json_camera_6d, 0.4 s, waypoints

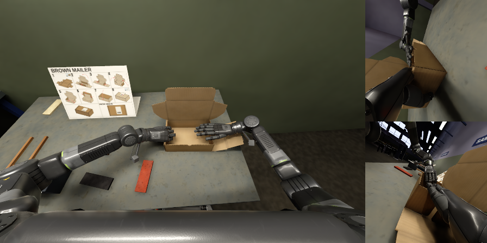R 151 107 677, -48 61 63, -88 -35 -33, 29, tips 51 105 75, 27 143 97, 4 153 102, -17 145 97, -39 123 86. L -89 84 676, 18 7 98, -98 2 17, 16, tips 20 -38 125, 21 -65 124, 4 -72 124, -12 -67 121, -28 -69 109. Base. Head 0 52. Camera 618, 0 -60 -80
{"right": {"position": [0.151, 0.107, 0.677], "rotation": [-0.024, 0.709, -0.705, -0.877, -0.354, -0.326], "gripper": 0.029, "thumb": [0.051, 0.105, 0.075], "index": [0.027, 0.143, 0.097], "middle": [0.004, 0.153, 0.102], "ring": [-0.017, 0.145, 0.097], "little": [-0.039, 0.123, 0.086]}, "left": {"position": [-0.089, 0.084, 0.676], "rotation": [0.005, 0.998, -0.067, -0.984, 0.017, 0.175], "gripper": 0.016, "thumb": [0.020, -0.038, 0.125], "index": [0.021, -0.065, 0.124], "middle": [0.004, -0.072, 0.124], "ring": [-0.012, -0.067, 0.121], "little": [-0.028, -0.069, 0.109]}, "base": [0.000, 0.000, 0.000], "head": [0.000, 0.908]}

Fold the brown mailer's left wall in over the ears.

{"right": {"position": [0.151, 0.106, 0.680], "rotation": [-0.024, 0.709, -0.704, -0.877, -0.354, -0.326], "gripper": 0.029, "thumb": [0.049, 0.105, 0.076], "index": [0.027, 0.143, 0.097], "middle": [0.004, 0.153, 0.102], "ring": [-0.017, 0.145, 0.097], "little": [-0.040, 0.121, 0.088]}, "left": {"position": [-0.089, 0.084, 0.678], "rotation": [0.005, 0.998, -0.067, -0.985, 0.016, 0.175], "gripper": 0.000, "thumb": [0.016, -0.050, 0.120], "index": [0.021, -0.066, 0.124], "middle": [0.004, -0.073, 0.124], "ring": [-0.012, -0.067, 0.121], "little": [-0.028, -0.069, 0.109]}, "base": [0.000, 0.000, 0.000], "head": [-0.002, 0.907]}
